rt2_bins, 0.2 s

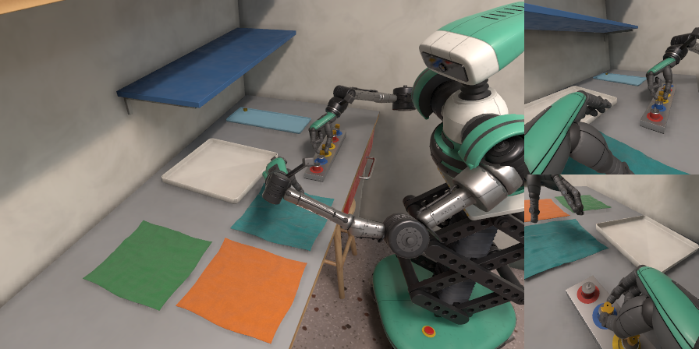R 466 -201 69, -8 45 -89, 98 19 1, 6, tips 16 32 125, 15 62 125, 7 44 65, -10 43 58, -22 41 53. L 581 34 115, -40 -54 -74, -45 82 -35, 96, tips 15 12 123, 21 -106 124, 4 -106 125, -12 -107 122, -28 -104 102. Base. Camera 603 968 760, 6 -83 -56, -100 -4 -5

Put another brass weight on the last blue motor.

0 128 128 126 128 128 128 255 128 128 128 128 128 128 128 128 128 128 128 128 128 128 128 128 128 128 128 128 128 0 128 128 128 128 128 128 128 128 128 128 128 128 128 128 128 128 128 128
